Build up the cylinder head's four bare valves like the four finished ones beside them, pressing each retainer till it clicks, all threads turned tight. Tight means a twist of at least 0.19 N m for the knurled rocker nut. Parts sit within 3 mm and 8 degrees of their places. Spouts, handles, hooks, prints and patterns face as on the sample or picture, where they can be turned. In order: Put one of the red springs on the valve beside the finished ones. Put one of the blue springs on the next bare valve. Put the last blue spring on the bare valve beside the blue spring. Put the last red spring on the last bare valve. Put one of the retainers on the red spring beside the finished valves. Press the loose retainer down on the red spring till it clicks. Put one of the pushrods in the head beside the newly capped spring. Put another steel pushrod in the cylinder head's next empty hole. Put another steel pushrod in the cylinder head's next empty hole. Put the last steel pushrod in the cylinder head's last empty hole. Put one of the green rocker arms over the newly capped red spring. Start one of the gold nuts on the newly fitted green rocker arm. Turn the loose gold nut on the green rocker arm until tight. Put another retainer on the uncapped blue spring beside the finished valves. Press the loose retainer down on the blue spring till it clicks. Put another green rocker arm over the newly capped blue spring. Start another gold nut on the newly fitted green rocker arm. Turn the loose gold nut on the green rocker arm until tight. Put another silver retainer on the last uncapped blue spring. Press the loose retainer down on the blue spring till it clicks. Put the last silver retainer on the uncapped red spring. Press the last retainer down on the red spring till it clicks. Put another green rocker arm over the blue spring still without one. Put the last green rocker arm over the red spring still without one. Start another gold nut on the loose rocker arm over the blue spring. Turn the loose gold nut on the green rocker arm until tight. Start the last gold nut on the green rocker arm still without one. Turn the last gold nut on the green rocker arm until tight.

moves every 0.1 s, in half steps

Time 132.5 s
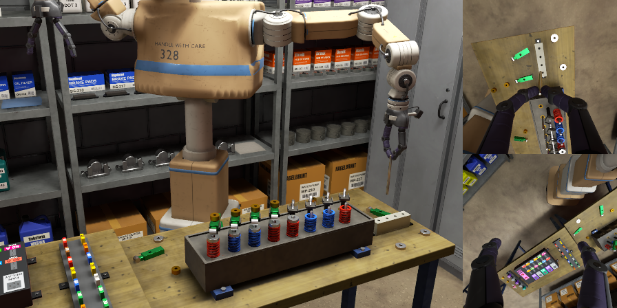C521 R366558606499600500597501476126t500426646i500574647e361485662 L624633589501600500533500406001t500510645i500492646e611539635

L401490468499438502500
L398496468501438503500i500522488
L401502471501442503500
L410508472499444502500
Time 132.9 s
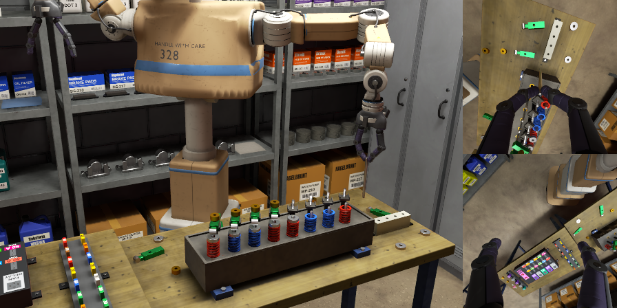C521 R366558606499600500597501476126t500426646i500574647e361485663 L601633581501600500574499433001t500509645i500492646e610541630

L418512475499448502500
L432512480502458501500
L446512487502466501500
L461512490499476502500
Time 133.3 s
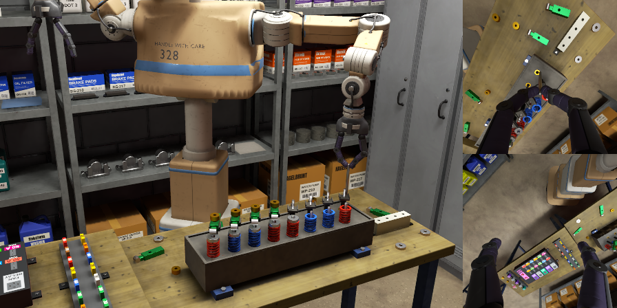C521 R366558606499600500597501476126t500426646i500574647e361485663 L588636577501600500590500457001t500509645i500492646e609545620

L476510496499486502500t500488494i500519490
Lt500492497i500512495
Lt500494497i500510496
hold
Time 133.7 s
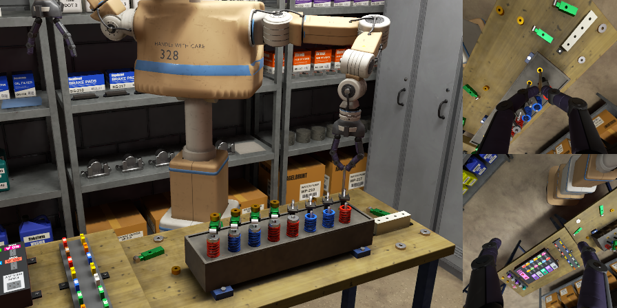C521 R366558606499600500597501476126t500426646i500574647e361485663 L586638576500600500592500460002t500510646i500491646e608545618

hold
L498500503
L497506505
L497518505
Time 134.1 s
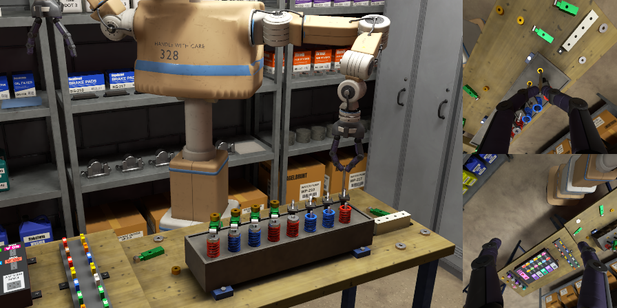C521 R366558606499600500597501476126t500426646i500574647e361485663 L586639576500600500592500460002t500510646i500491646e608545618

L498530503
L499544504
L499554504t500492497i500511495
L501556503498500499500t500491496i500514494
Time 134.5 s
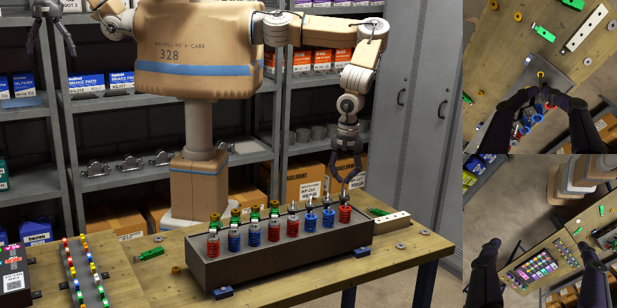C521 R366558606499600500597501476126t500426646i500574647e361485663 L586650576500600500592500460002t500510646i500491646e607548615

L501554503t500489495i500516492
L501542503t500488494i500518491
L499528504t500486493i500520489
L499512504t500485492i500522488
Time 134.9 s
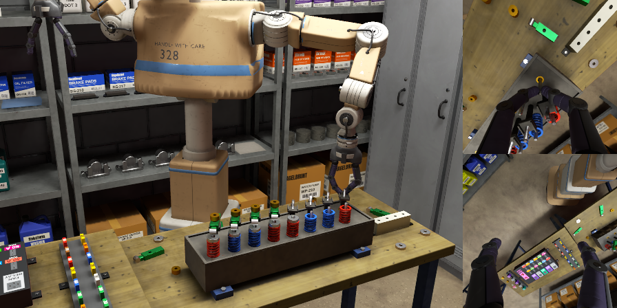C521 R366558606499600500597501476126t500426646i500574647e361485663 L586659577500600500592500460001t500510645i500492646e605551612

Lt500490496i500515493
Lt500494498i500509496
L499496502
Lt500495498i500507497
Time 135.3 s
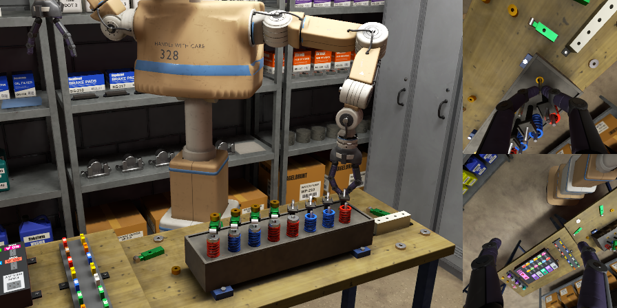C521 R366558606499600500597501476126t500426646i500574647e361485663 L586659577500600500592500460002t500511646i500492646e605551611

Lt500498499i500503499
L498498503t500501500i500499500
Lt500503500i500497500
Lt500505500i500496500
Lt500513500i500486500
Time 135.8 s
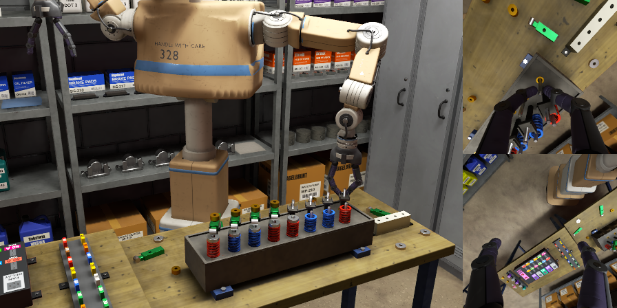C521 R366558606499600500597501476126t500426646i500574647e361485663 L586659577500600500592500460011t500515646i500488646e605551611

Lt500511500
Li500491500
hold
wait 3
L499496502
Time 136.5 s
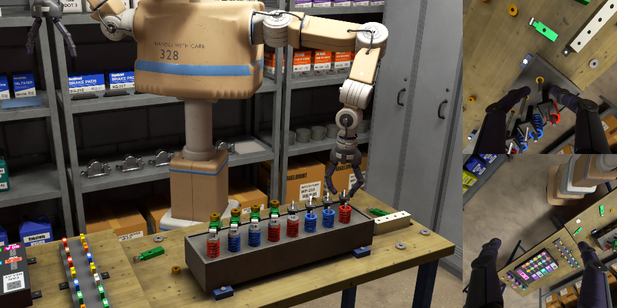C521 R366558606499600500597501476126t500426646i500574647e361485663 L586659577500600500592500460032t500525646i500477647e605551611

L499492502
L497488501
L492472502500498500500
L481458504500496500500
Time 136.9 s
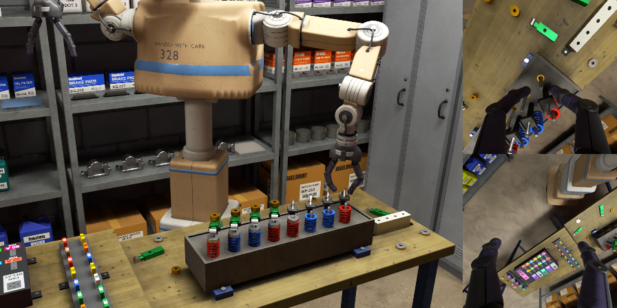C521 R366558606499600500597501476126t500426646i500574647e361485663 L585655576500600500592500461032t500525646i500476647e606550612

L455458505500492500500
L428472509500488500500
L407492509500486500500
L395508508500484500500e465528435
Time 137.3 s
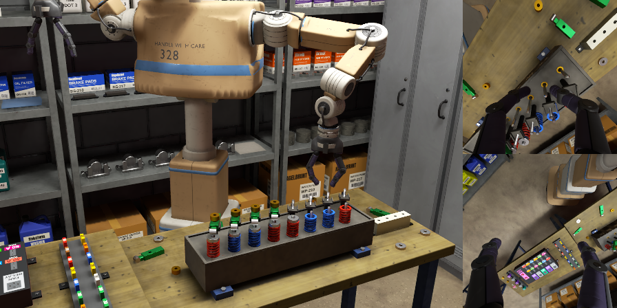C521 R366558606499600500597501476126t500426646i500574647e361485663 L569651578500600499595500470032t500525646i500476647e604551609

L392520508500482500500e455534425
L392528508500482500500e445538421
L396534511502482501500
L398536507500482500500
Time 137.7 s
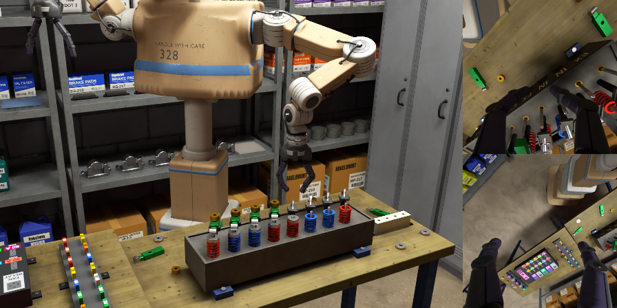C521 R366558606499600500597501476126t500426646i500574647e361485663 L547658579501600500598499482032t500525646i500476647e593559593

L398540510500482500500
L398544510499484502500
L399546508499484502500
L401546510499484502500
